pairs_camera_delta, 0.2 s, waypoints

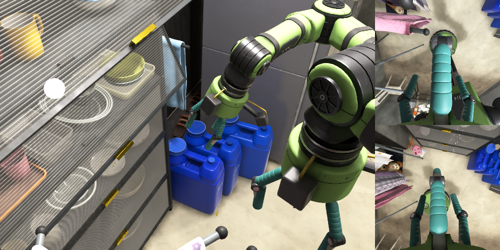R 41 16 862, -36 65 67, -23 -76 61, 69. L 154 124 498, 0 71 71, -27 -68 68, 102. Camera 1741, 0 -71 -71

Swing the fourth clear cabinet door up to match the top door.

R: position x=-52 y=+19 z=+38 rotation rx=+0.5 ry=-6.4 rz=+7.1 | L: position x=+0 y=+0 z=+0
